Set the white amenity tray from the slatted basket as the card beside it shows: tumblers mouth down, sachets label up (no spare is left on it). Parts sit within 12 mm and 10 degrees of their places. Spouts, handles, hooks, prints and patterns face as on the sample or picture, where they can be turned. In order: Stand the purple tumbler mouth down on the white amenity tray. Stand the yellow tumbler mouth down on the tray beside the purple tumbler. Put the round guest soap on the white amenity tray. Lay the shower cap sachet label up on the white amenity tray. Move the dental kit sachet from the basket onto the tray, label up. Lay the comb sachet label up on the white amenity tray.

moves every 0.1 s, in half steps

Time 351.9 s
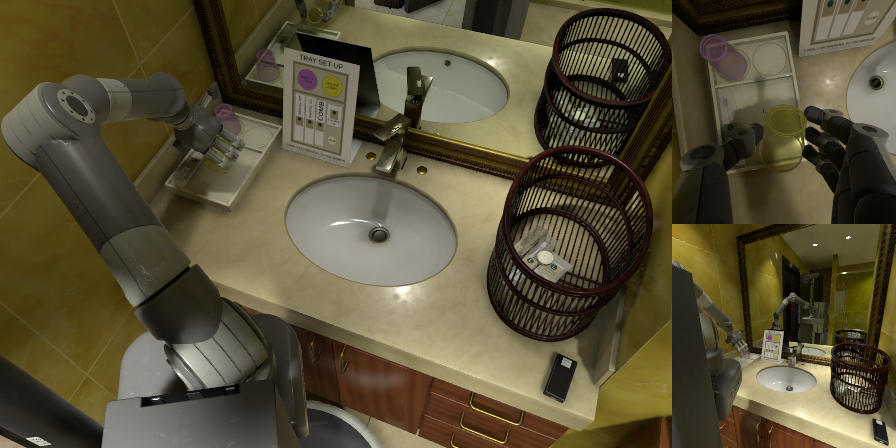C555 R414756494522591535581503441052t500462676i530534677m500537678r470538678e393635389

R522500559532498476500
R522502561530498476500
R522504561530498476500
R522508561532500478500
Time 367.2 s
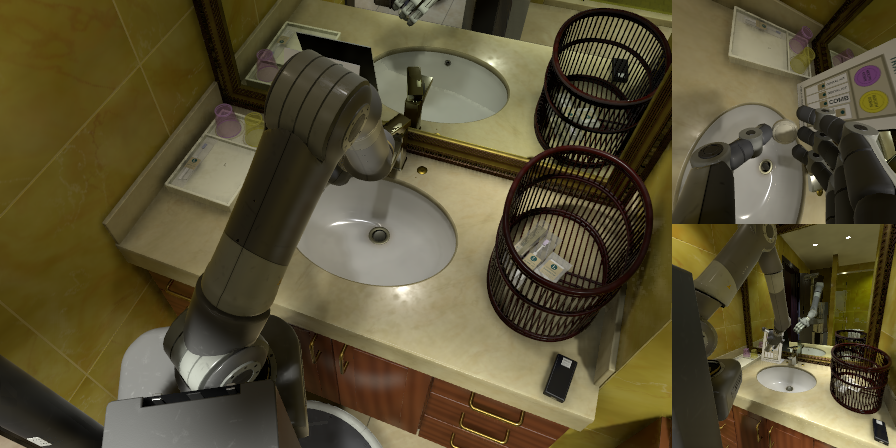C555 R478740463462573556541459581033t500472675i530525678m500529678r470523677e491608368

R402534531485484487500
R406534531483486485500
R412532528483488483500e442510552
R416530528483488481500e439512550
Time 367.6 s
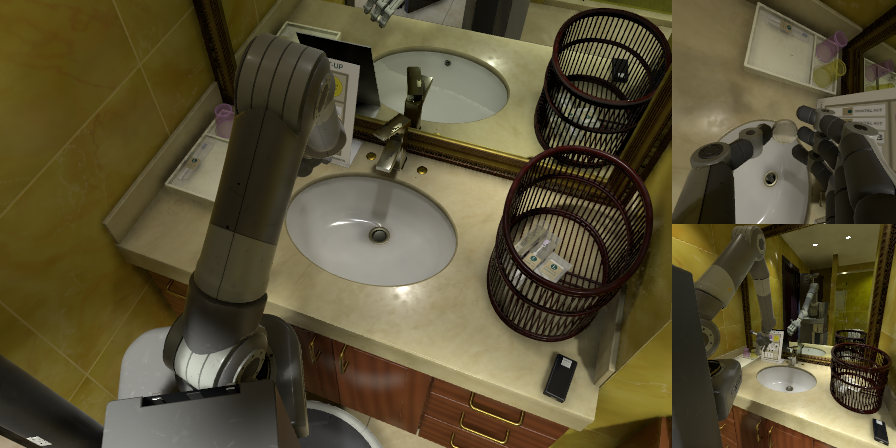C555 R458748470466584542527466590033t500472675i530525678m500529678r470523677e479611380

R422530526483488483500e427514551
R427530523483490483500e417516552
R429530521483492481500e411518546
R429528521482490479500e407522545
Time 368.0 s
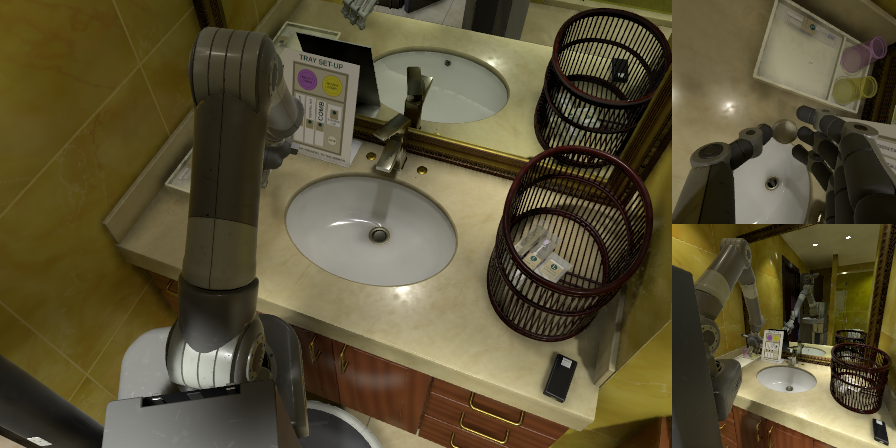C555 R442755475474593527515476596033t500472675i530525678m500529678r470523677e463614391

R427530523482490479500e405530545
R424534526480490479500e407540545
R414538528478488477500e407554547
R410542528478488475500e399568547
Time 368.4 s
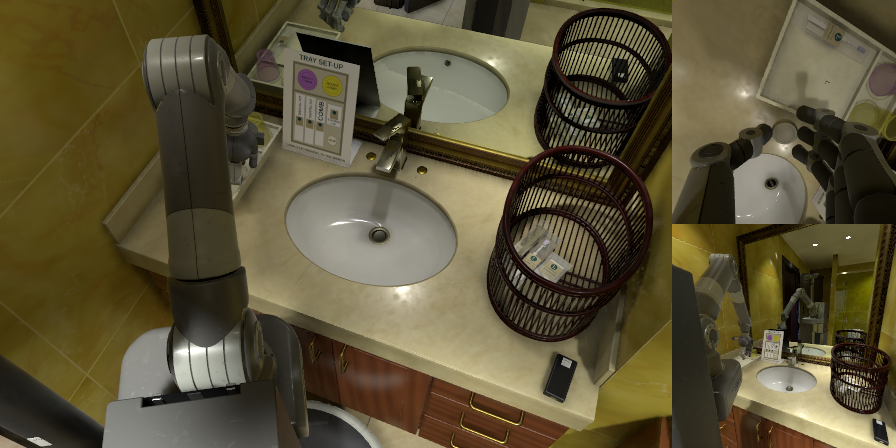C555 R424763480488599511504490599033t500472675i530525678m500529678r470523677e443623402

R418548526480488475500e401576543
R431554521484490479500
R461566513491496489500
R486572505496498496500
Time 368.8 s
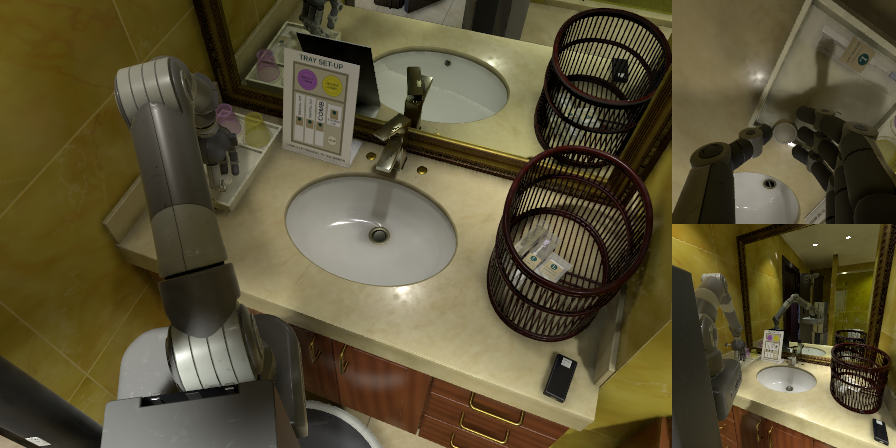C555 R412777484501600499498501600033t500472675i530525678m500529678r470523677e425640410

R498558500
R500538500
R500518498
hold
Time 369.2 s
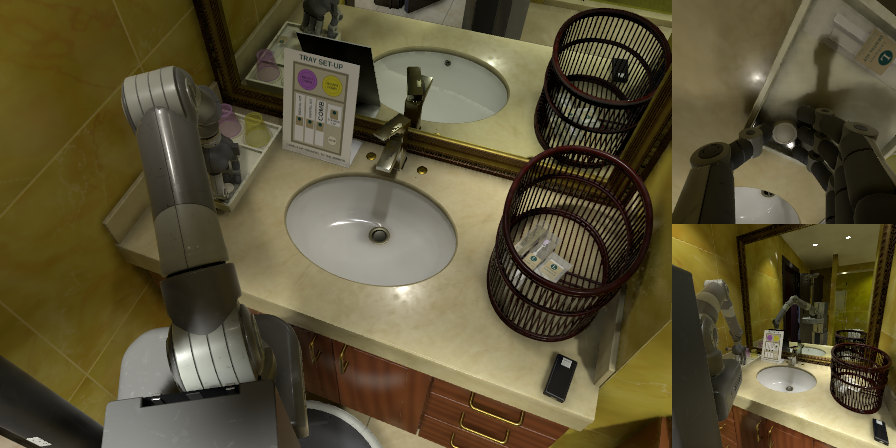C555 R412784484500600499497501600033t500472675i530525678m500528678r470523677e425646413

hold
hold
R496498498
R492494499
R490498499
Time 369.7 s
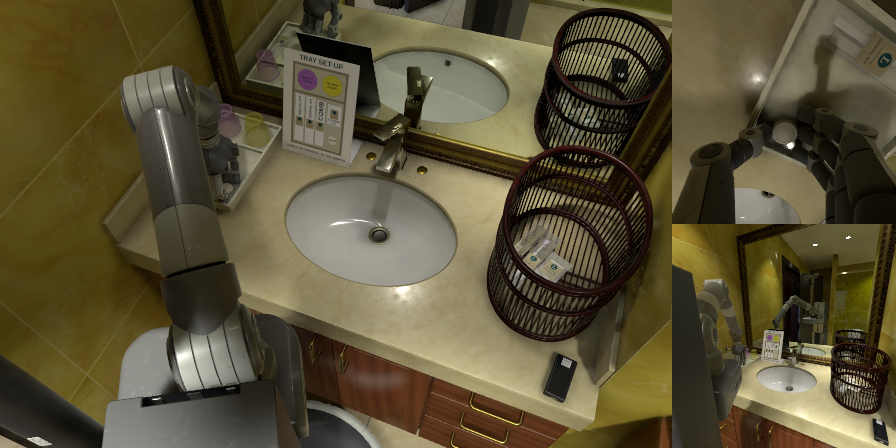C555 R411783483500600500497500600033t500472675i530525678m500529678r470523677e424646413

R492504499
hold
hold
hold
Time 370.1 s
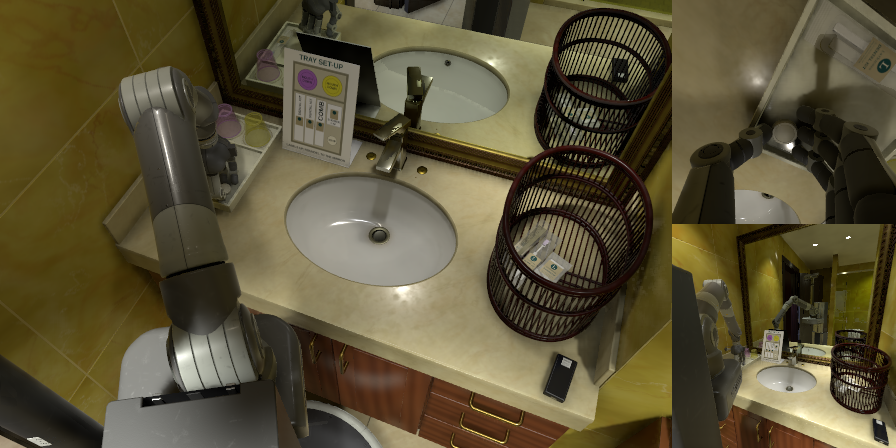C555 R410784483500600500497500600033t500472675i530525678m500528678r470523677e424646413

R500502500t500502500m500498500
Rt500499500m500499500
Rt500498500i500502500m500502500r500502500
Rt500497500i500503500m500503500r500503500
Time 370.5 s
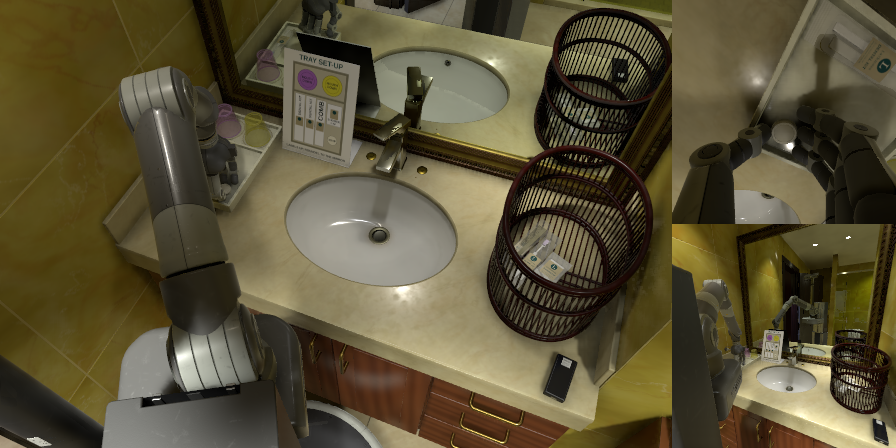C555 R410784483500600500497500600035t500471676i530525678m500529678r470524677e424646413

R500500500t500496500i500505500m500505500r500505500
R500496500t500496500i500505500m500505500r500505500
R500484500t500495500m500505500r500503500
R500472498t500495500m500501500
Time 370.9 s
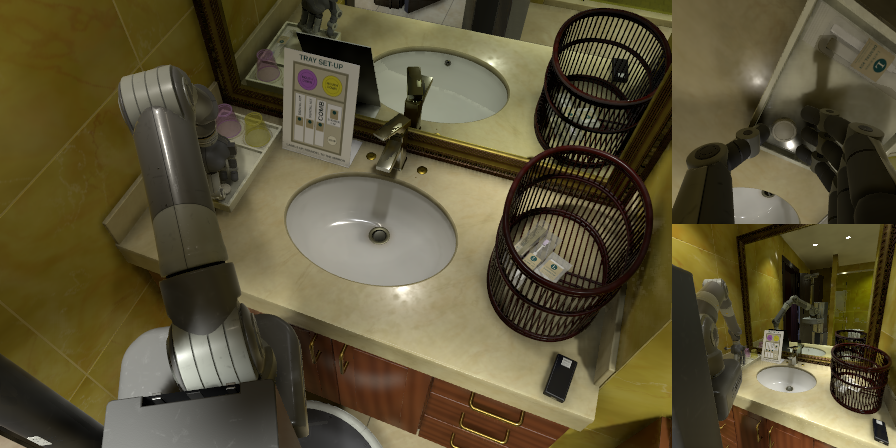C555 R410781483500600500497500600043t500467675i530530678m500534678r470529677e424646413

R500458498i500502500r500502500
R500452500t500499500r500503500
R500458502m500499500r500503501
R500472500
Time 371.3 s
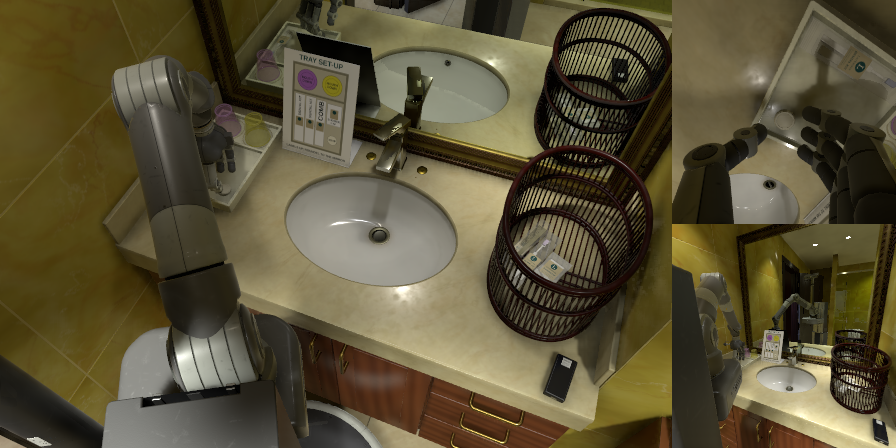C555 R410772483500600500497500600045t500465675i530532678m500533678r470532678e424640410

R500484500m500499500
hold
hold
hold
Rt500497502i500505502m500503501r500505501
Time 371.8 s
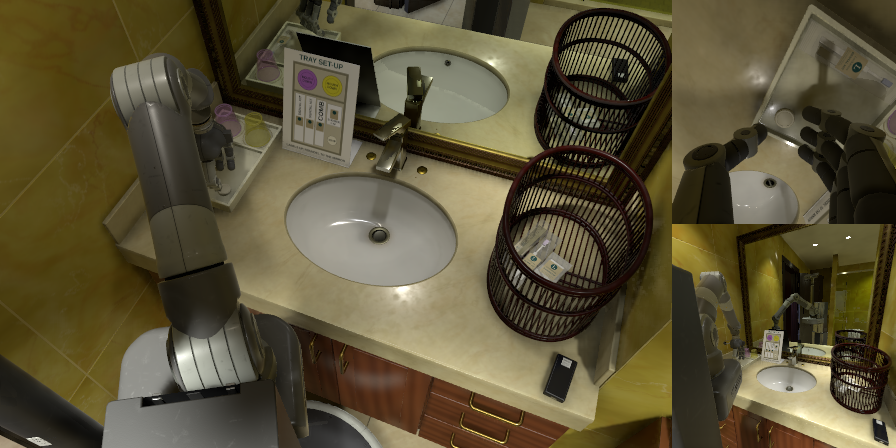C555 R410771483500600500497500600044t500465675i530532678m500533678r470532678e424638409

Rt500483505i500523504m500517504r500521503
Rt500462505i500557499m500537504r500553501
Rt500449500i500571487m500544501r500580482
Rt500457496i500560480m500541496r500567477
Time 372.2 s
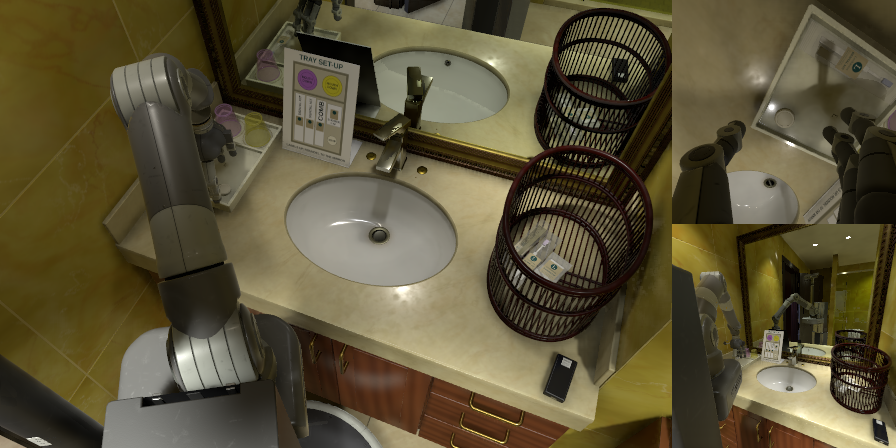C555 R410771483500600500497500600124t500425681i530595675m500573682r470599674e424638409

Rt500474494i500538481
Rt500488496i500521486r500515488
Rt500495498i500511492r500506495
hold
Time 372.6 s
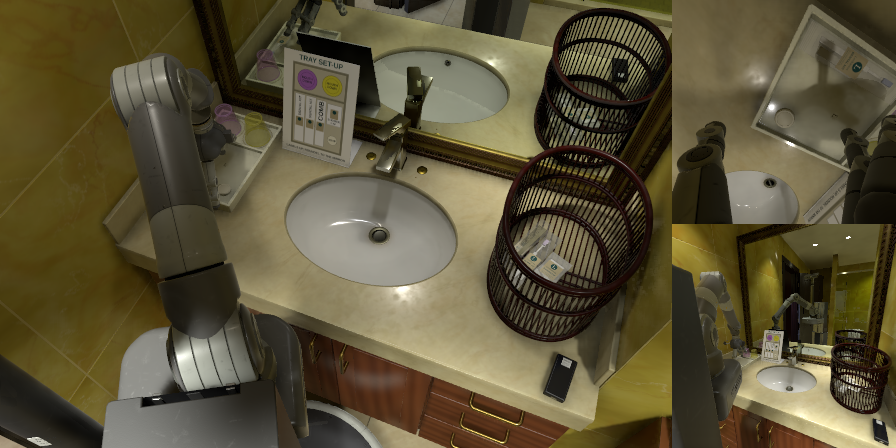C555 R410771483500600500497500600152t500408676i530624657m500590679r470622660e424638409

R512496495502500496500t500508499m500492499
R531486488505500490500t500512500m500488500
R555474480509500481500m500490499
R576466472512498473500t500509499m500490499
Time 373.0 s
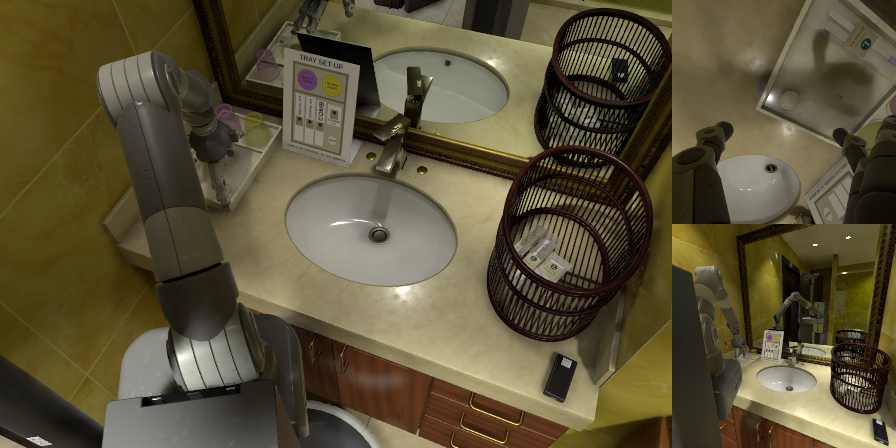C555 R419767480510599504497496600136t500419677i530624658m500578678r470624658e423634406

R590462470514498467500t500508499m500489499
R594460467514500465500t500507499m500488500
R594460465514500465500t500506500m500488500
R596460465514498465500t500507500m500487500
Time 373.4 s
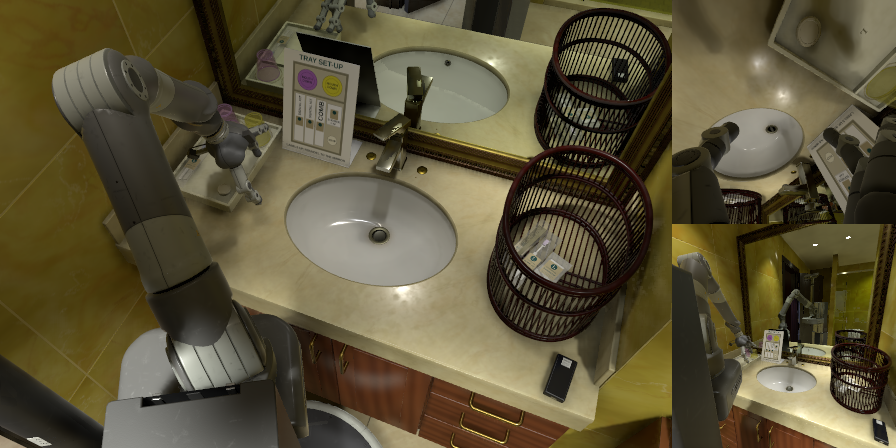C555 R440759473534593515494486599113t500427676i530624658m500563678r470624658e415625395

R596460467512498465500t500508500m500488500
R598460467510500465500t500509500m500488500
R598462467508500467500t500509500m500488498
R598462467506500472500t500509500m500488493
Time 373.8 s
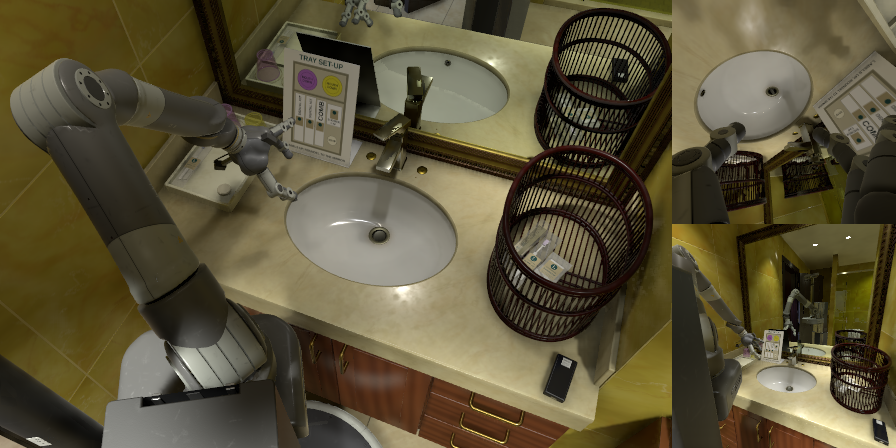C555 R462750466554582522489481598088t500436676i530624658m500548677r470624658e405622387

R598462467504502474500t500509500m500488488
R598464469500502476500t500510500m500487485
R598464469497502480500t500510500m500489489
R600464469495502482500t500510498m500490494
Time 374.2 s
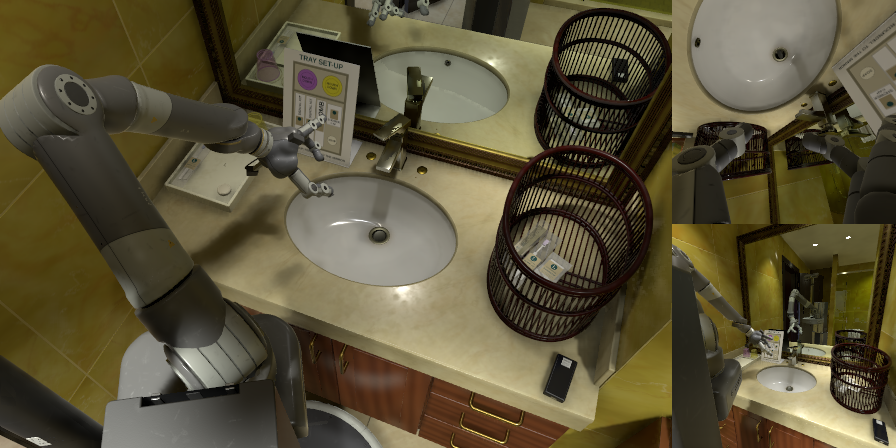C555 R484742459566573521487483598062t500447676i530624658m500532661r470624658e401622384

R602464469493504486500t500511491m500491498
R600464469491504489500t500512487m500494500
R600466469487506491500t500512484m500495500
R602466469485506493500t500512489
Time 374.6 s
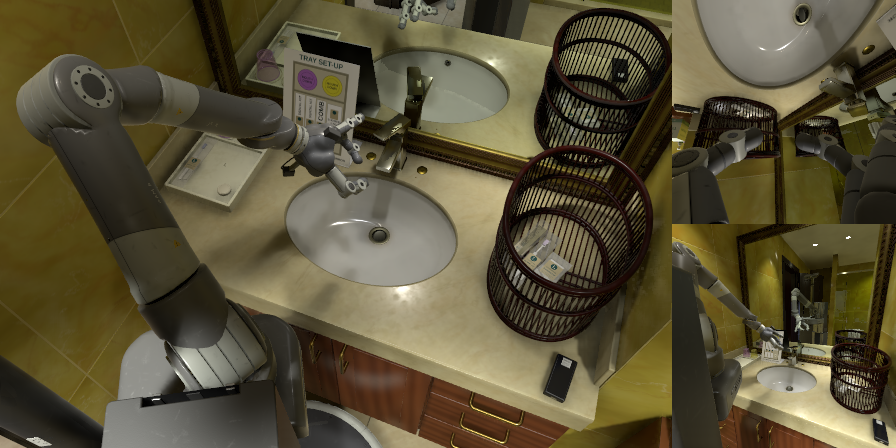C555 R506734452571569513490492599038t500463661i530624658m500524660r470624658e408620387

R602466469484506495500t500509494
R600466469484506497500t500507498
R600468469486506499500t500505500
R602470469486504501500t500505501
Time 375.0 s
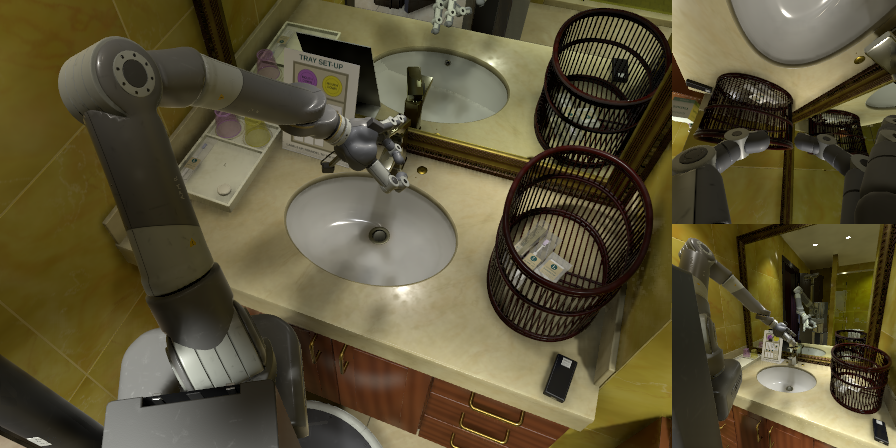C555 R528727445572569502494504600029t500471657i530624658m500523660r470624658e422616390

R604474467488504505500t500503500i500500499m500498499r500501499
R604478469491504509500t500504499i500498502m500494498r500498501
R602482469493502513500t500500499i500501499m500499500r500501499
R596486471495500516500t500501501i500505496m500502501r500504497e593482489
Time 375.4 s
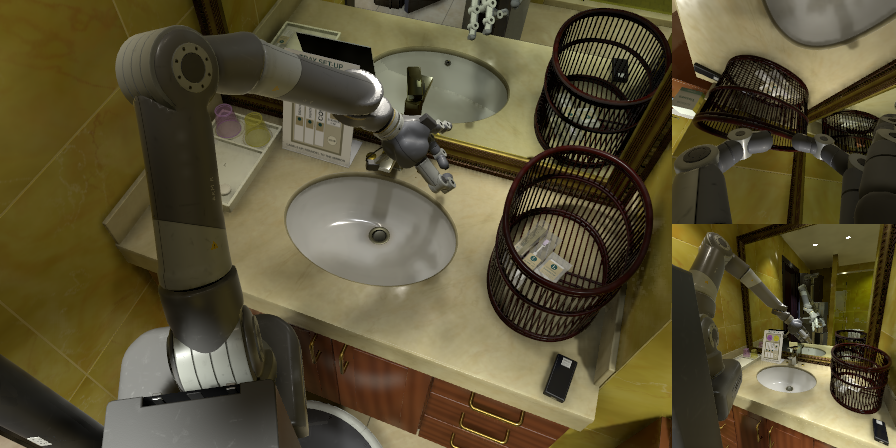C555 R551723437567574495495511599023t500474657i530621660m500520659r470620661e442612390

R592488469497500518500t500501501i500504496r500503497e591488485
R594492469500500522500r500503497e595494485
R600494467500500526500i500501499e599502487
R600498469502500528500e601510489
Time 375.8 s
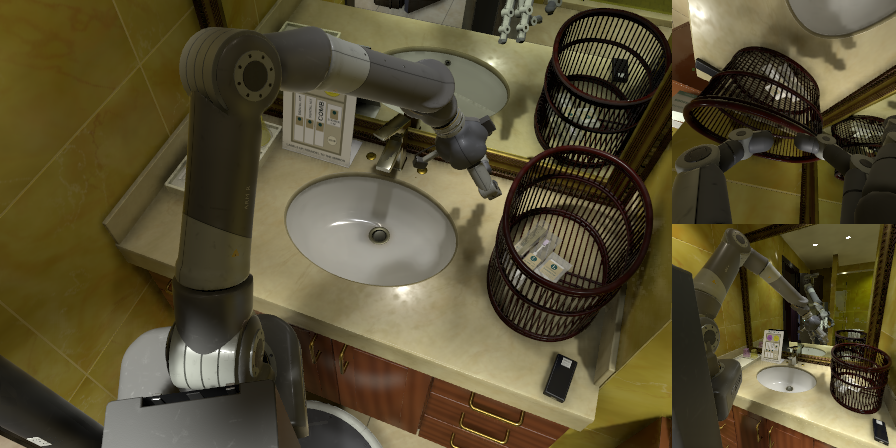C555 R572721430553585493494512599024t500475658i530625657m500523660r470624657e463611388

R594502471504498530500e599518489
R594504469506498532500e602532493
R600506467507498536500e610550498
R598508467507498536500e612564500
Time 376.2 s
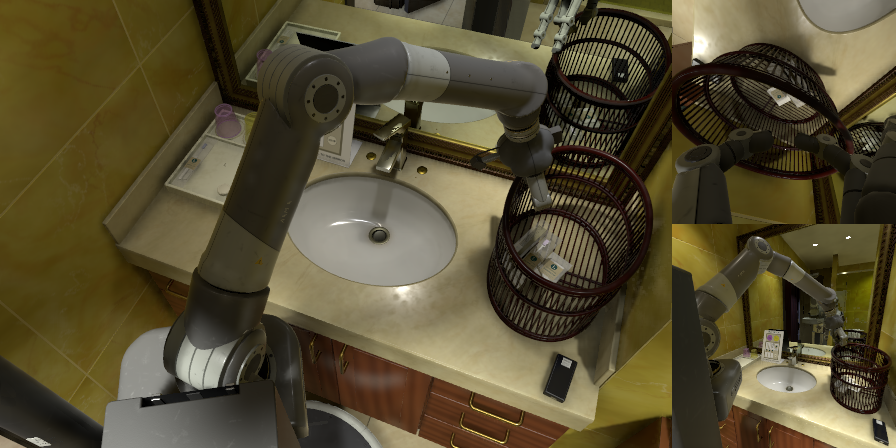C555 R593723424530595497491506599024t500475658i530625657m500523660r470625657e485619387

R588508474506496532500e612568492
R579508476506498528500e609574482
R567516477506498524500e602576475
R559528480504498522500e594582469
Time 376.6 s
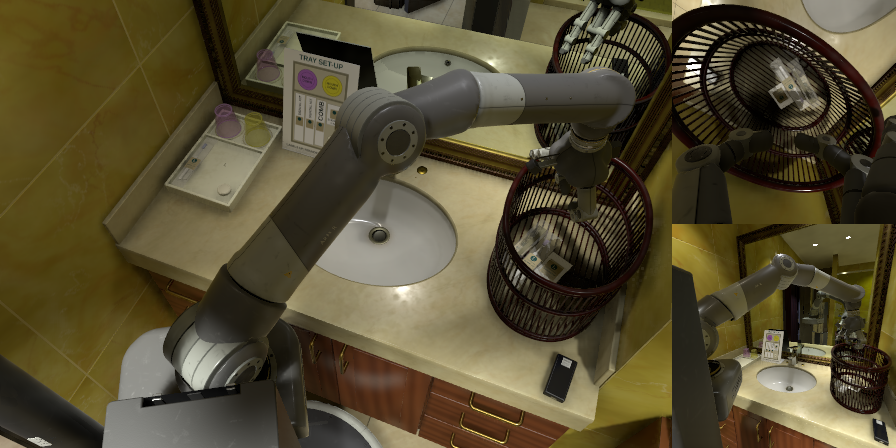C555 R607725419511599501488501599024t500475658i530625657m500523660r470625657e509635384

R555532482503500518500
R541556487503500514500
R524586492503500508500
R510606499502500504500
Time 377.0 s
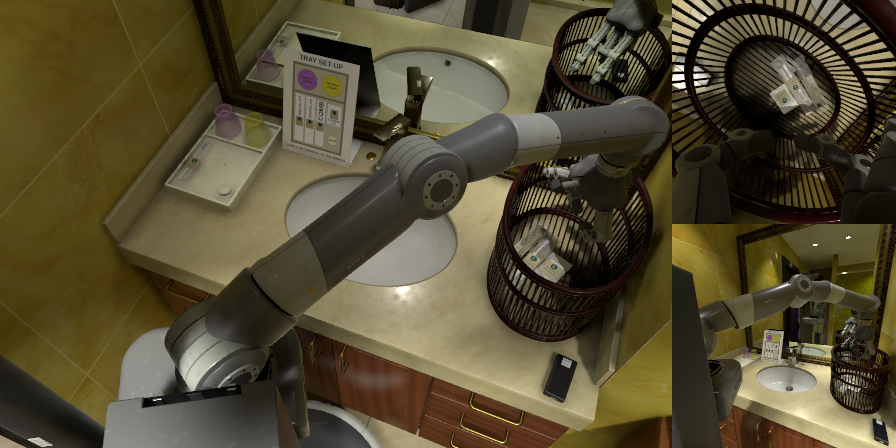C555 R616741416500600502488498599024t500475658i530625657m500523660r470625657e525654379

R502608502
R498608502
R496604504500500498500
R496600506
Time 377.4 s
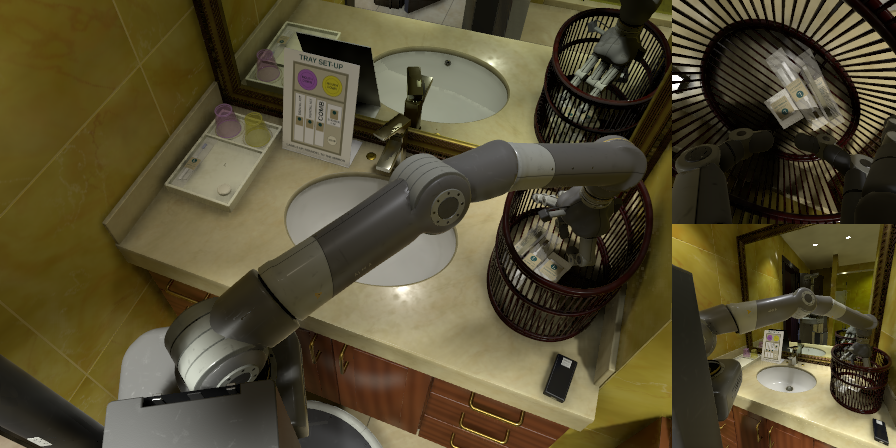C555 R616764417499600502488498599024t500475658i530625657m500523660r470625657e528665380

R496598506
R496582504
R498558502
R498530502
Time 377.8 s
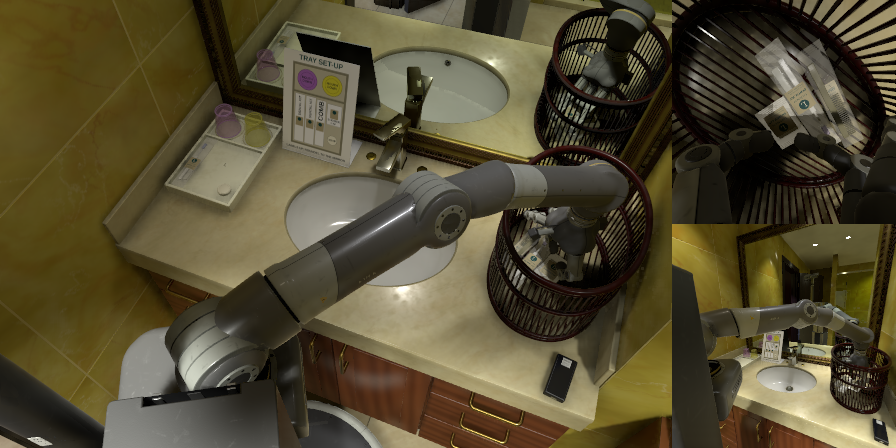C555 R615780418499600502488498599024t500475658i530625657m500523660r470625657e530676381

hold
hold
R500498500
hold
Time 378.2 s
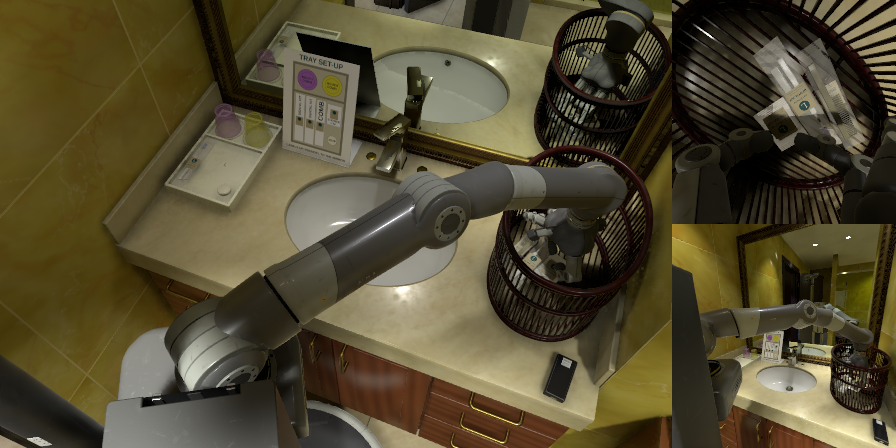C555 R615780418500600503488497599024t500475658i530625657m500523660r470625657e530677381

R502514500
R506530500
R508538499
R504534500
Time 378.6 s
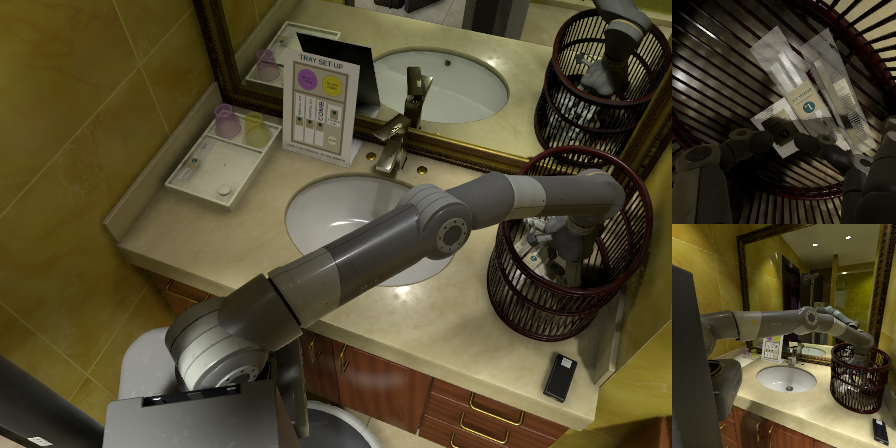C555 R616787418499600502488498599024t500475658i530625657m500523660r470625657e531683380

R499520492
R498506478
R498500466
R497500462
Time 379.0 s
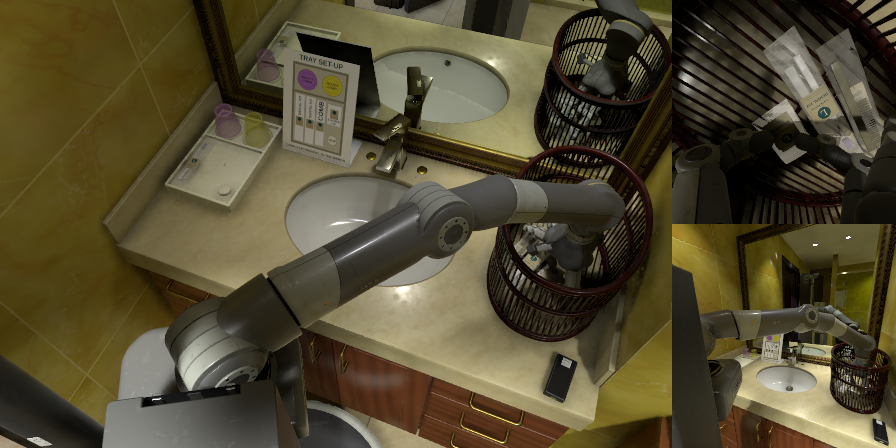C555 R616788413500600503488497599025t500475658i530625657m500523660r470625657e531681379

R495500464t500499500
R496500468
R498494478
R499484490t500498500m500502500
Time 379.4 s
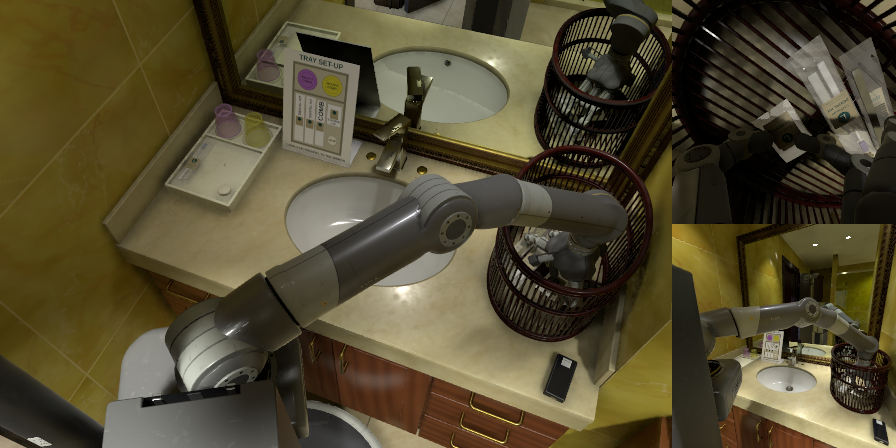C555 R615788407500600503488497599025t500474658i530625657m500523660r470625657e532675377

R500474500500498500500t500490501m500511500
R498466502500496500500t500486505m500516507
R498470500500492500500t500486507
R500482500500486500500
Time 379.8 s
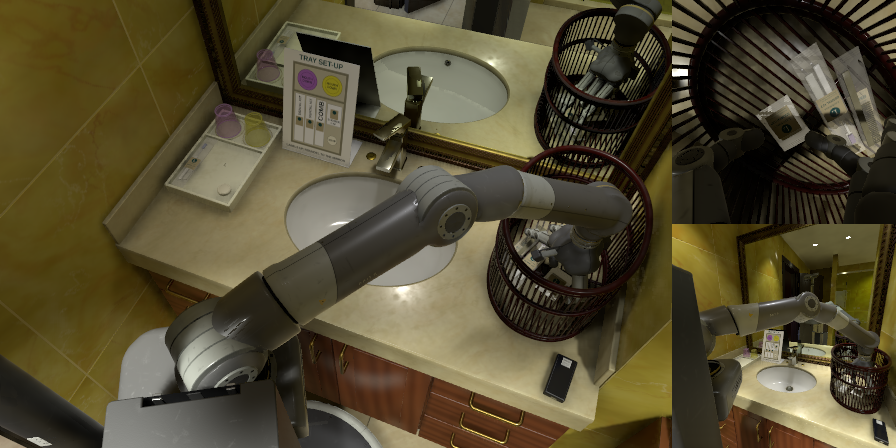C555 R615781407500600503483497599053t500461663i530625657m500538667r470625657e531670377

R500494500498478500500
R500498502498472500500
R500498502500468500500
R500498502500466500500
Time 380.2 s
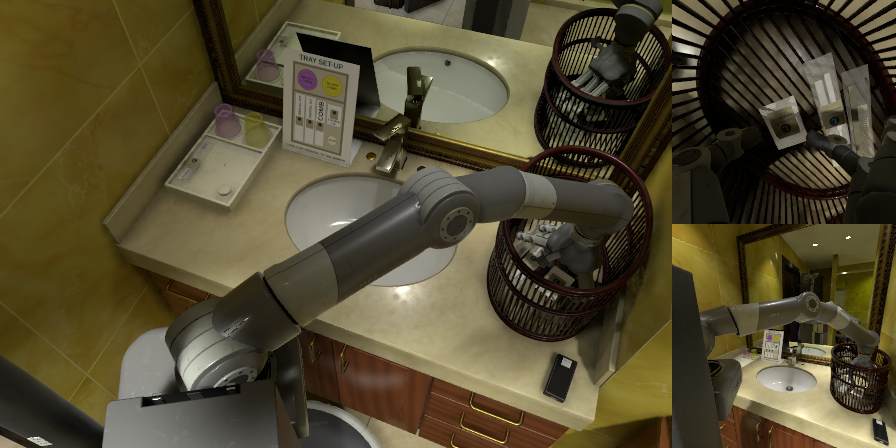C555 R615781407499600502462498592057t500458666i530625657m500539667r470625657e531669376

R500496502500468500500e500504502
R500498502500468500500
R500498502500468500500
R500498502500470500500
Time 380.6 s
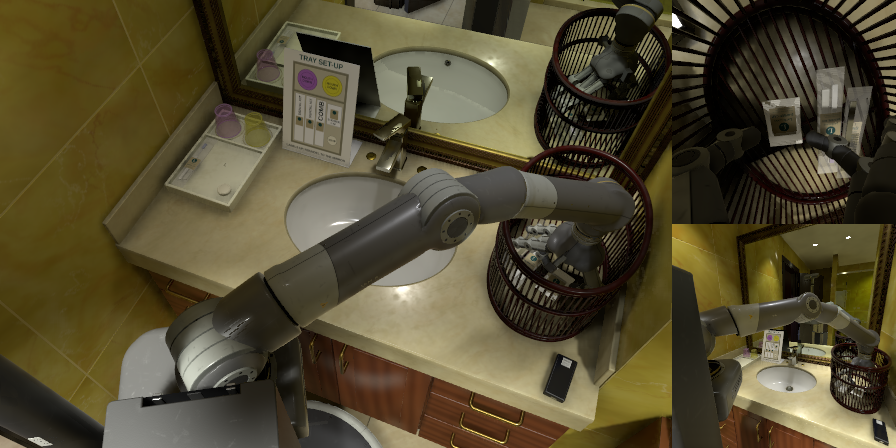C555 R615780408499600502440498580057t500458665i530625657m500539667r470625657e532670376

R500498500500478500500
R500500500500484500500
R500500500
R500500500500498500500
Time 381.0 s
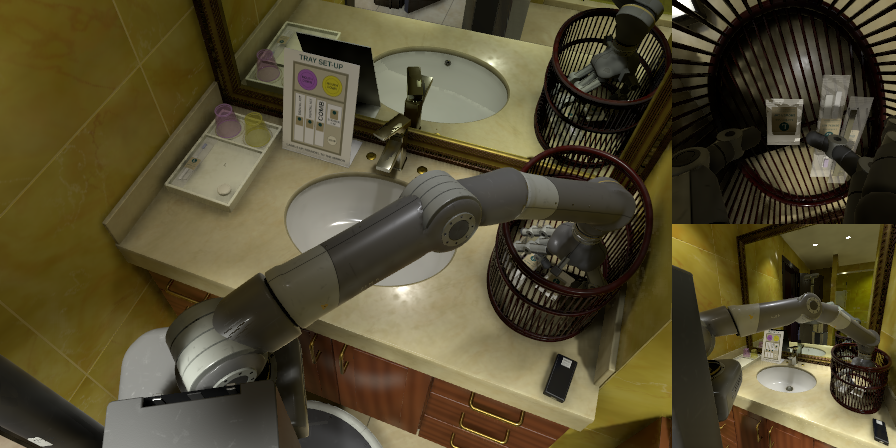C555 R616780408499600502432498574057t500458665i530625657m500539667r470625657e532670375

hold
hold
R498516500500498500500
R498532502500496500500
R498536502500496500500
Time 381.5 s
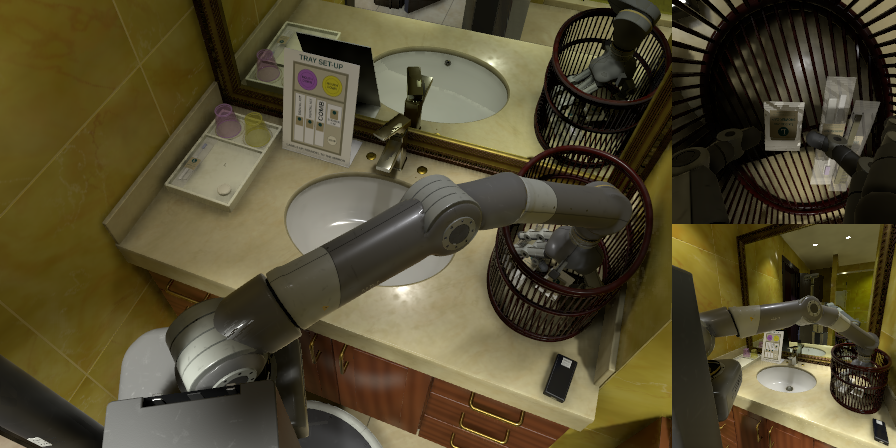C555 R615785408498600502431498572057t500458665i530625657m500539667r470625657e532673375

R500528502
R498516500
R500504500
hold
Rt500502498m500498497
Rt500503498i500498501m500497499r500499501
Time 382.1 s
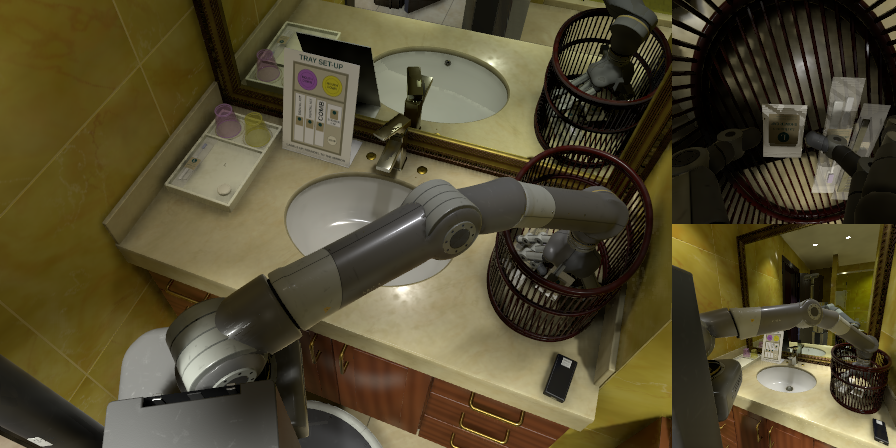C555 R615788408499600502431498572055t500459664i530625657m500538666r470625657e533676375

Rt500503498i500494505m500496500r500494505
R500502500t500503498i500493506m500497500r500493506
R500506500t500500498i500502498m500499495r500502499
R500510500t500501497m500502500
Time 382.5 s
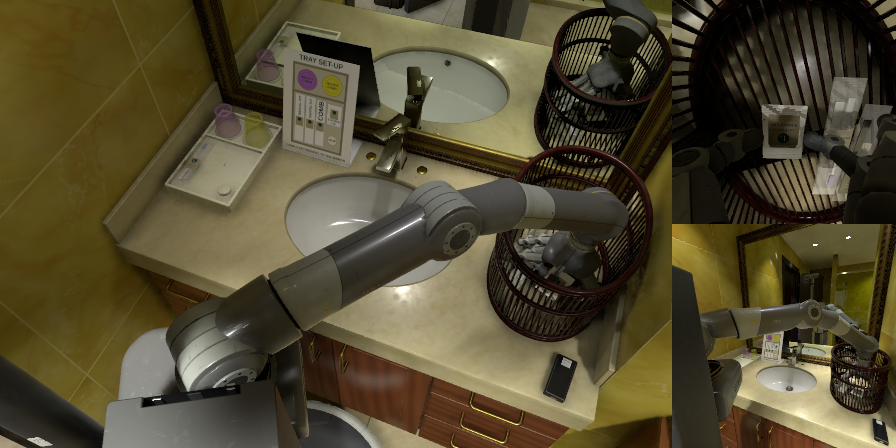C555 R615789408498600502431498572049t500462661i530621660m500534663r470621660e533676375

R500510500t500500501i500501499m500499500r500501499
R498506500t500501501i500495504m500498500r500493505
R498506500t500501501
Ri500494505r500492506
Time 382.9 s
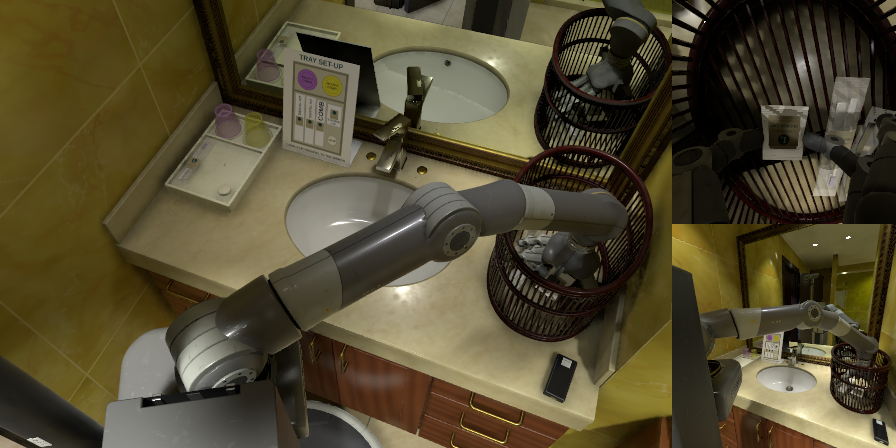C555 R615789408499600502431498572047t500463661i530618662m500534664r470618662e533677375

Rt500501500i500494505m500499499
Ri500494505
Ri500492505m500499499r500494505
Rt500501499i500494504r500493505
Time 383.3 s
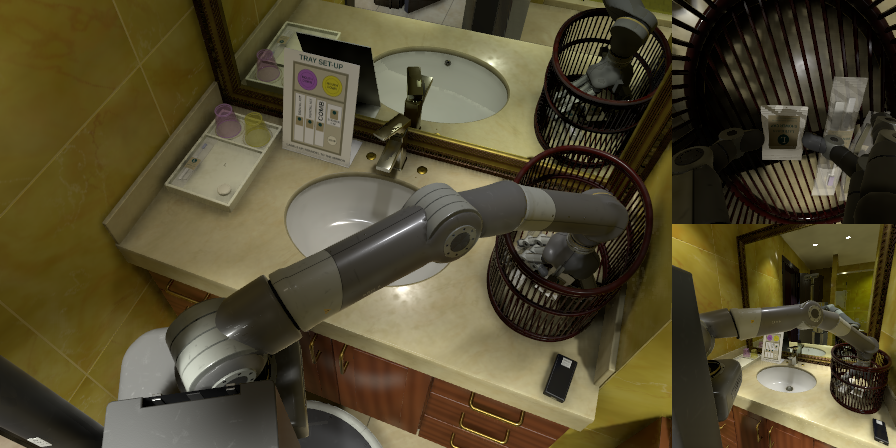C555 R615789409498600503431496572046t500464660i530614665m500533663r470616664e533677375

R500504498i500494504m500499498r500492505
R500500498i500494504r500493505
R502494496r500493505
R502484496t500503498m500497498
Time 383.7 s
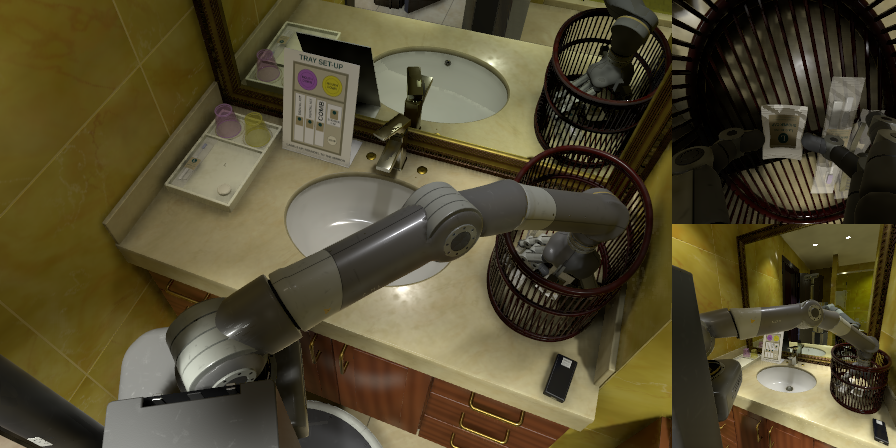C555 R615788408498600503431496572044t500464659i530609668m500532661r470612667e533677375

R500476498
R500470500r500497502
R500472500t500500499i500515489m500502500r500515488
R500484500t500499500r500515488
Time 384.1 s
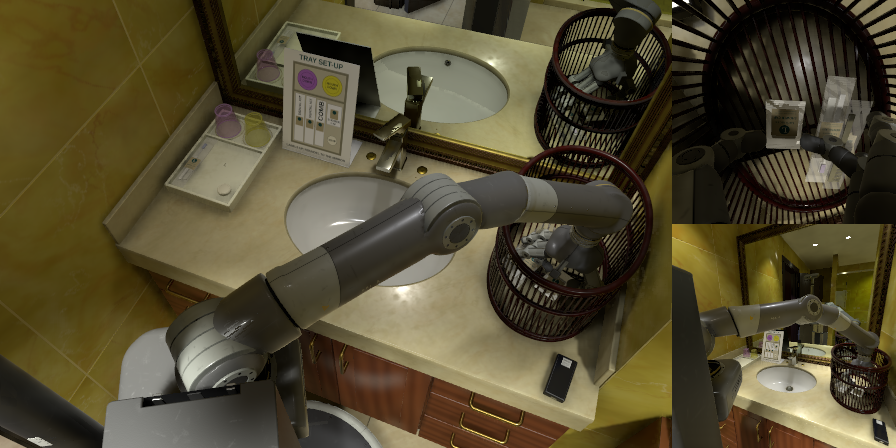C555 R615783408499600502431497572041t500466658i530615664m500530660r470616664e532672375

Ri500513490r500513490
Ri500506495
Rt500499500m500502500
Rt500495505m500508508
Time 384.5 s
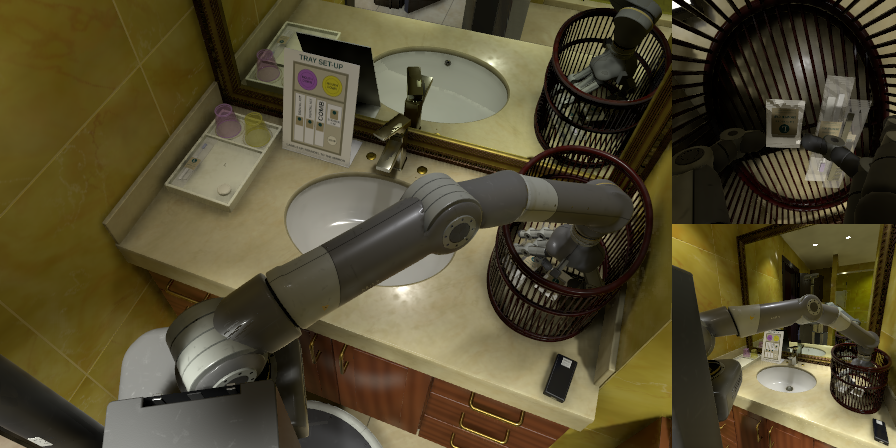C555 R615782408498600502431498572044t500466658i530625657m500533660r470625657e532672375

Rt500493507
hold
hold
hold
hold
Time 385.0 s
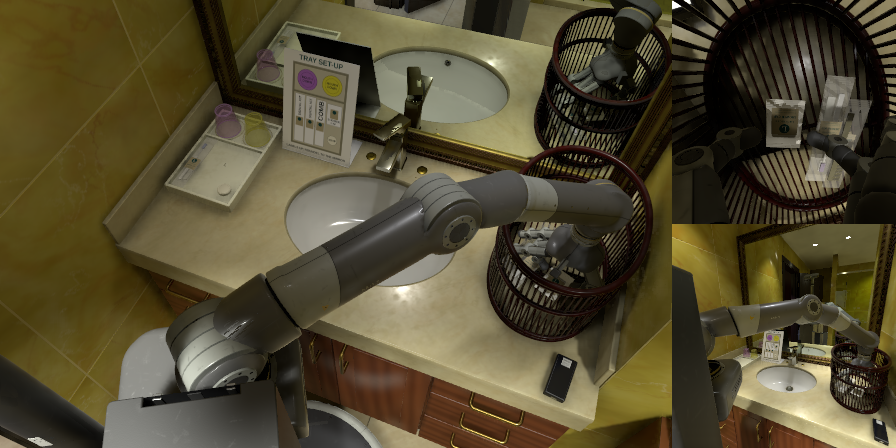C555 R615782408498600502431498572058t500459666i530625657m500540668r470624657e532672375

hold
hold
R498510502
R496522504500502500500
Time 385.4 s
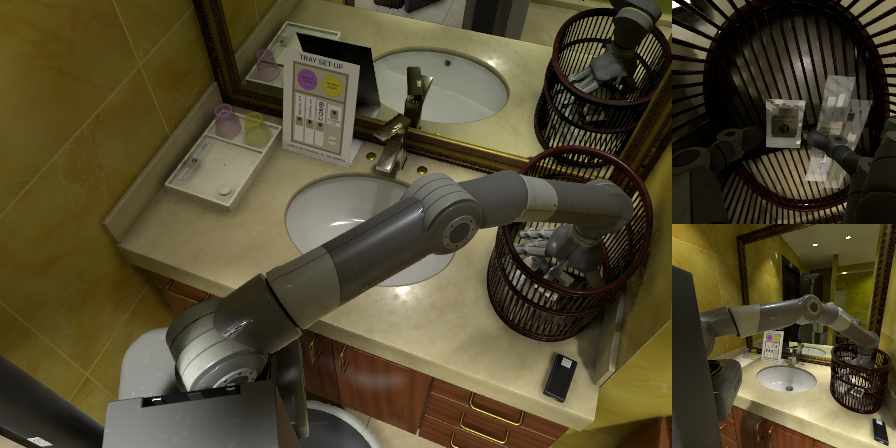C555 R615783408499600502431498572058t500459665i530625657m500540668r470624657e532672375

R498526502t500499501
R500522500
R500512498
hold
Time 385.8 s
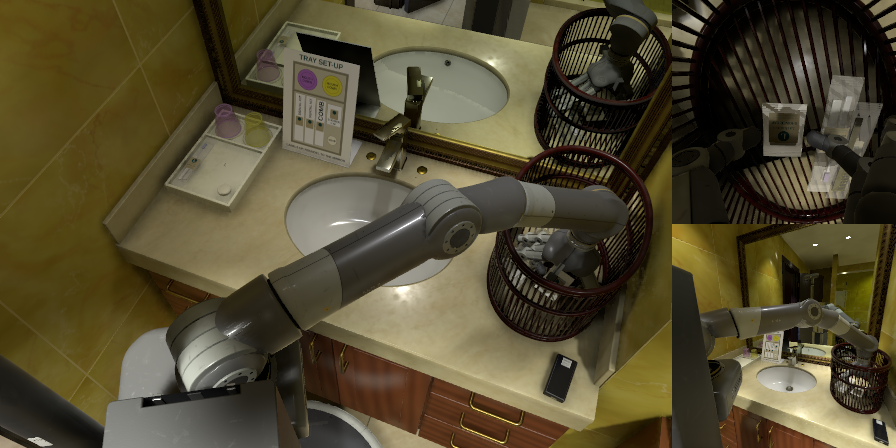C555 R615787408499600502431498573058t500458666i530625657m500540668r470624657e533676375

R498502502
Rt500502497m500497496
Rt500503499i500499501m500497500r500499501
Rt500503499i500494505m500496500r500494505
